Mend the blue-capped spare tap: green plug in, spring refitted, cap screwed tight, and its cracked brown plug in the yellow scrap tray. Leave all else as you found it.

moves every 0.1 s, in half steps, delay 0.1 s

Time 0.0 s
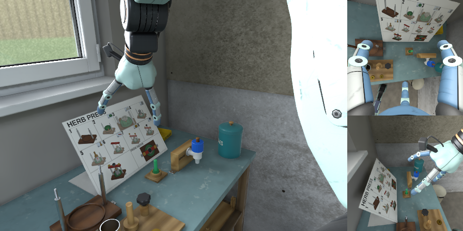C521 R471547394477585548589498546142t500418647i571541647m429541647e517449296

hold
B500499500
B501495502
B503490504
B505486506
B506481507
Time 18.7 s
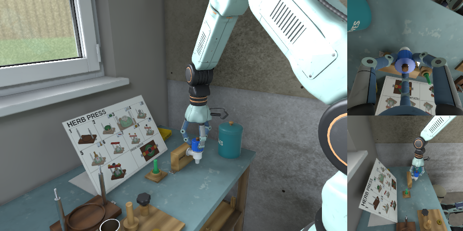C521 R519599438500600500434500425037t500473646i523513646m477514646e540473383

R500496500500390500500
R500496500500392500500
R500496500500426500500
R500496500499470502500
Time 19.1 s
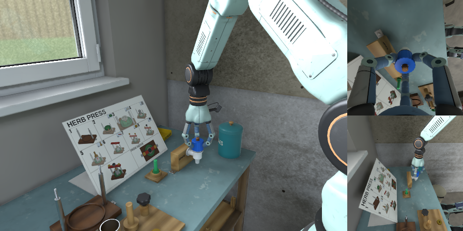C521 R519599438500600500507500400037t500473646i523513646m478514646e540473383

hold
R500496500500500500500
hold
R500500500
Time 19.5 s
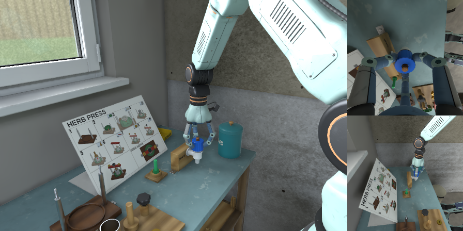C521 R519599438500600500513500401037t500473646i523513646m478514646e540473383

hold
hold
Ri478486488m522485488
R500500500
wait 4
Rt500511496i487492494m512491494
Rt500501500i499499500m501499500
Rt500498500i502501500m498501500
Rt500496500i503502500m497502500
Rt500496500i503502500m497502500
hold
Ri502501500m497501500
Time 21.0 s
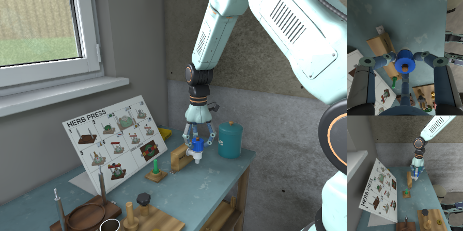C521 R519599438500600500513500401046t500468646i527515646m474516646e540473383

Rt500499500i502501500
R500500500500520500500
R500498500500564500500t500499500i501501500
R500496500501598498500m499500500
R500498500501610498500
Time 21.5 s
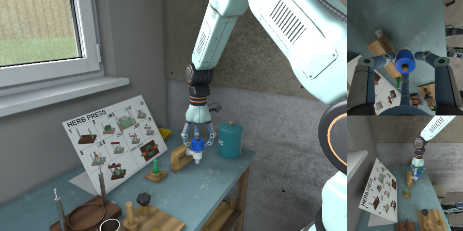C521 R519599438500600500491500400049t500467646i528516646m472517646e540473383

R500500500500612500500
R500500500500610500500
R500500500500612500500
R500500500500612500500
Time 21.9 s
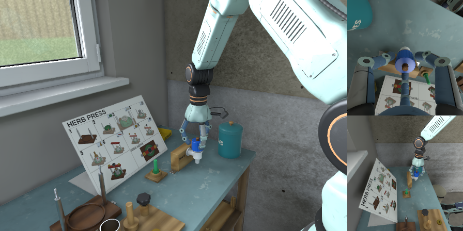C521 R519599438500600500421500439050t500467646i529516646m471517646e540472383

R502500501500612500500
R500500500499610497500
R500500500499610497500
R500500500500610500500
